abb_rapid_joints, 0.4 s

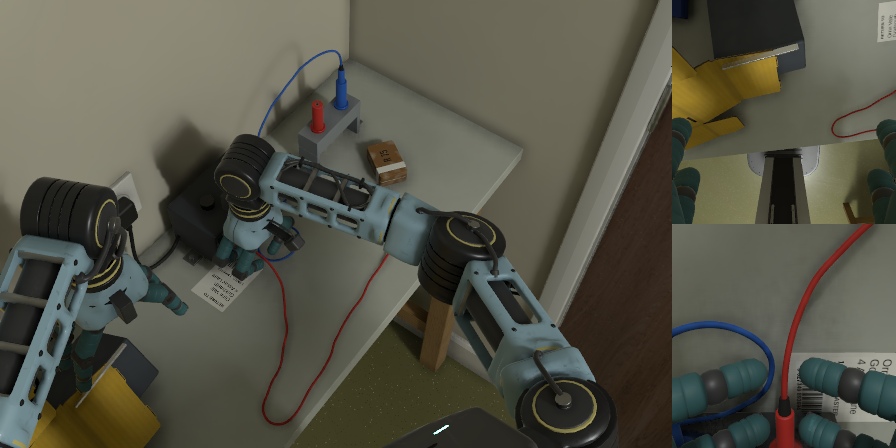R joints 70 33 -64 62 68 -93 -74, 599 -267 23, 2 0 -100, -14 99 0, 16, tips 19 -16 109, 19 16 109, -19 16 109, -19 -16 109. L joints 121 6 -101 64 -60 97 -33, 498 0 269, 0 0 -100, 0 -100 0, 112, tips 19 66 131, 19 -66 131, -19 -66 131, -19 66 131. Torso joints 654. Base. Camera 25 138 1093, 41 -41 -82, -71 -70 0
T_ROB_R: MoveAbsJ [70.2,33.2,-64.0,61.6,68.1,-93.5,-74.5], vmax, fine, tool0;
T_ROB_R: g_MoveTo 15.8;
T_ROB_R: Set_thumb [18.6,-16.3,108.8];
T_ROB_R: Set_index [18.6,15.7,109.2];
T_ROB_R: Set_middle [-18.6,16.1,108.9];
T_ROB_R: Set_ring [-18.6,-16.1,109.2];
T_ROB_L: MoveAbsJ [120.7,6.0,-100.9,63.7,-59.6,97.3,-33.3], vmax, fine, tool0;
T_ROB_L: g_MoveTo 111.7;
T_ROB_L: Set_thumb [18.6,66.1,131.0];
T_ROB_L: Set_index [18.6,-66.1,131.0];
T_ROB_L: Set_middle [-18.6,-66.1,131.0];
T_ROB_L: Set_ring [-18.6,66.1,131.0];
Set_torso [653.8];
Set_base [0.0,0.0,0.0];

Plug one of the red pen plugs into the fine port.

T_ROB_R: MoveAbsJ [69.9,33.0,-64.0,61.0,68.3,-93.8,-74.7], vmax, fine, tool0;
T_ROB_R: g_MoveTo 3.4;
T_ROB_R: Set_thumb [18.6,-9.1,108.8];
T_ROB_R: Set_index [18.6,8.9,109.3];
T_ROB_R: Set_middle [-18.6,9.2,108.9];
T_ROB_R: Set_ring [-18.6,-9.1,109.2];
